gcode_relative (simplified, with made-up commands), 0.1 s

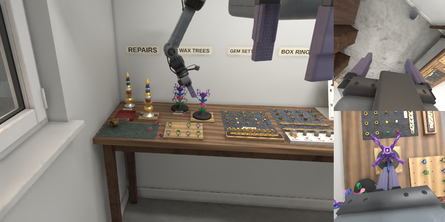R 19 -594 133, -42 20 -88, 27 96 9, 6. L 292 448 562, 0 0 -100, 0 -100 0, 94. Base. Camera 514 715 628, -23 -89 -39, -97 25 -1

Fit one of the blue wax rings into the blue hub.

T1 G91 G1 X-1.0 Y-0.6 Z-1.2 A0.8 B1.0 C-0.9 S6.7
